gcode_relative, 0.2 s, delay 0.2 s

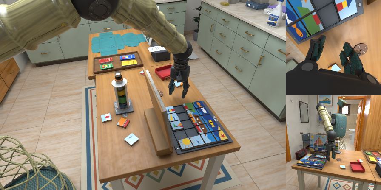R 872 -478 59, -1 1 -100, -27 96 1, 55. Base. Camera 238 -891 653, 53 57 -63, 70 -71 -6

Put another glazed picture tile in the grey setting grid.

G91 G1 X36.0 Y24.3 Z-3.0 A0.3 B-0.1 C-10.6 S55.2
